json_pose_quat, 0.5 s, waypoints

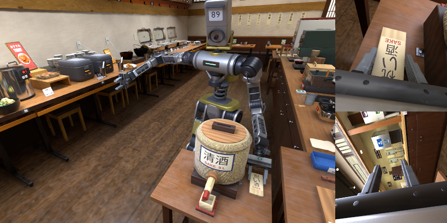R 521 -464 1075, 87 49 0, 0 0 -100, 42. L 304 454 717, 76 31 -57, 38 -93 0, 59. Base. Camera 1061 622 1446, -61 -66 -45, -72 69 -3
{"right": {"position": [0.521, -0.464, 1.075], "rotation": [0.609, -0.612, 0.357, -0.357], "gripper": 0.042}, "left": {"position": [0.304, 0.454, 0.717], "rotation": [0.089, -0.869, -0.170, -0.455], "gripper": 0.059}, "base": [0.000, 0.000, 0.000]}

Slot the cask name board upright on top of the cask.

{"left": {"position": [0.301, 0.460, 0.768], "rotation": [0.080, -0.884, -0.166, -0.430], "gripper": 0.049}}
